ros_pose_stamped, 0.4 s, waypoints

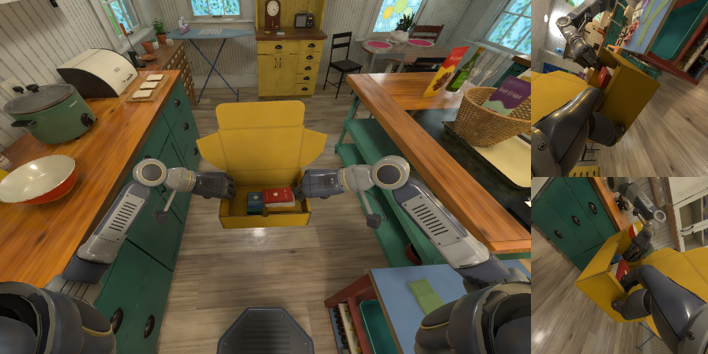R 443 -120 203, 40 18 -90, -8 98 16, 4, tips 15 37 124, 24 55 125, 7 56 125, -10 43 56, -22 42 51. L 467 125 164, 38 -22 -90, 15 97 -18, 3, tips 12 -36 122, 21 -55 125, 6 -53 127, -13 -52 124, -27 -56 109. Base. Head 0 49. Camera 113 0 677, 65 0 -76, 0 -100 0
right_pose: {position: {x: 0.4427, y: -0.1195, z: 0.2030}, orientation: {x: -0.021, y: 0.975, z: 0.086, w: 0.205}}
right_gripper: {position: 0.0037}
right_thumb: {thumb_x: 0.0154, thumb_y: 0.0367, thumb_z: 0.1241}
right_index: {index_x: 0.0241, index_y: 0.0549, index_z: 0.1249}
right_middle: {middle_x: 0.0069, middle_y: 0.0559, middle_z: 0.1253}
right_ring: {ring_x: -0.0100, ring_y: 0.0430, ring_z: 0.0557}
right_little: {little_x: -0.0216, little_y: 0.0416, little_z: 0.0512}
left_pose: {position: {x: 0.4666, y: 0.1252, z: 0.1637}, orientation: {x: 0.055, y: 0.972, z: -0.103, w: 0.203}}
left_gripper: {position: 0.0032}
left_thumb: {thumb_x: 0.0117, thumb_y: -0.0358, thumb_z: 0.1223}
left_index: {index_x: 0.0206, index_y: -0.0549, index_z: 0.1246}
left_middle: {middle_x: 0.0065, middle_y: -0.0530, middle_z: 0.1272}
left_ring: {ring_x: -0.0127, ring_y: -0.0521, ring_z: 0.1236}
left_little: {little_x: -0.0269, little_y: -0.0562, little_z: 0.1086}
base: {forward: 0.0000, left: 0.0000, turn_left: 0.000}
head: {pan: 0.000, tilt: 0.861}

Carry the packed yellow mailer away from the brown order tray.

right_pose: {position: {x: 0.4423, y: -0.1194, z: 0.2039}, orientation: {x: -0.021, y: 0.975, z: 0.087, w: 0.205}}
right_gripper: {position: 0.0000}
right_thumb: {thumb_x: 0.0184, thumb_y: 0.0636, thumb_z: 0.1121}
right_index: {index_x: 0.0190, index_y: 0.0347, index_z: 0.1146}
right_middle: {middle_x: 0.0057, middle_y: 0.0444, middle_z: 0.1193}
right_ring: {ring_x: -0.0102, ring_y: 0.0425, ring_z: 0.0559}
right_little: {little_x: -0.0210, little_y: 0.0411, little_z: 0.0516}
left_pose: {position: {x: 0.4662, y: 0.1259, z: 0.1642}, orientation: {x: 0.055, y: 0.972, z: -0.103, w: 0.203}}
left_gripper: {position: 0.0000}
left_thumb: {thumb_x: 0.0116, thumb_y: -0.0639, thumb_z: 0.1092}
left_index: {index_x: 0.0197, index_y: -0.0416, index_z: 0.1183}
left_middle: {middle_x: 0.0049, middle_y: -0.0410, middle_z: 0.1207}
left_ring: {ring_x: -0.0116, ring_y: -0.0458, ring_z: 0.1209}
base: {forward: 0.0729, left: 0.0009, turn_left: -0.006}
head: {pan: -0.001, tilt: 0.861}
